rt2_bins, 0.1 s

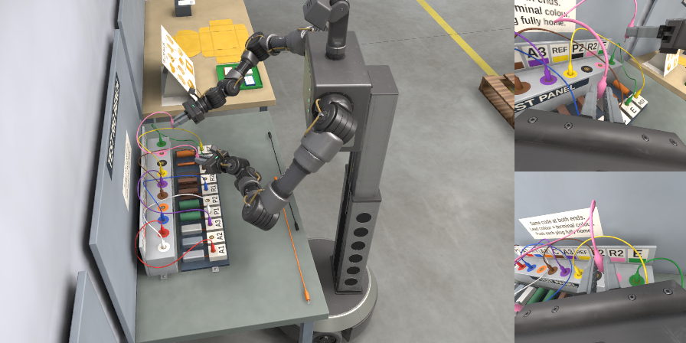R 665 -212 251, 84 46 -29, 49 -87 0, 12. L 548 -52 190, 77 -56 -30, -59 -81 0, 12. Base. Camera 290 1429 1494, 1 -73 -68, -100 0 -2

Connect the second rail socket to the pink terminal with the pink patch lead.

0 140 131 113 128 129 122 255 125 123 112 128 128 128 255 128 128 128
